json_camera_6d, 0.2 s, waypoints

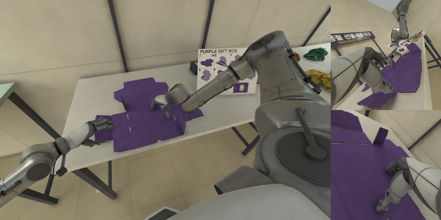R -34 13 784, -2 67 74, -73 -52 44, 104, tips 8 -13 132, 25 113 135, 8 112 135, -11 113 132. L -265 111 592, 46 18 87, -52 85 10, 65, tips 12 -10 134, 25 -91 135, 7 -91 135, -11 -92 131. Base. Head -27 46. Camera 1388, 0 -70 -72
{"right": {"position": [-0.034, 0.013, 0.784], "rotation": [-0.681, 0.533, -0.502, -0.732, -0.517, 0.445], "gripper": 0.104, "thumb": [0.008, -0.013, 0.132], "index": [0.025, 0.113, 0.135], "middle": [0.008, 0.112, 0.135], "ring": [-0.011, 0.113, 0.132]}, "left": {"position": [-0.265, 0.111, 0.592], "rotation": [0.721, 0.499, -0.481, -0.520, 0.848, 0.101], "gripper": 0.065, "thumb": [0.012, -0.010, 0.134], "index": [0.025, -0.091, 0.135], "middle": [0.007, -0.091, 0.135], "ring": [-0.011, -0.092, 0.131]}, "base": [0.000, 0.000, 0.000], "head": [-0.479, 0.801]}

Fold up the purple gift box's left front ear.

{"right": {"position": [-0.032, 0.025, 0.794], "rotation": [-0.683, 0.523, -0.510, -0.730, -0.506, 0.459], "gripper": 0.095, "thumb": [0.010, -0.006, 0.133], "index": [0.025, 0.112, 0.135], "middle": [0.007, 0.107, 0.138], "ring": [-0.011, 0.113, 0.132]}, "left": {"position": [-0.259, 0.113, 0.589], "rotation": [0.726, 0.492, -0.481, -0.512, 0.853, 0.101], "gripper": 0.064, "thumb": [0.012, -0.011, 0.134], "index": [0.025, -0.091, 0.135], "middle": [0.007, -0.091, 0.135], "ring": [-0.011, -0.092, 0.131]}, "base": [0.000, 0.000, 0.000], "head": [-0.477, 0.800]}
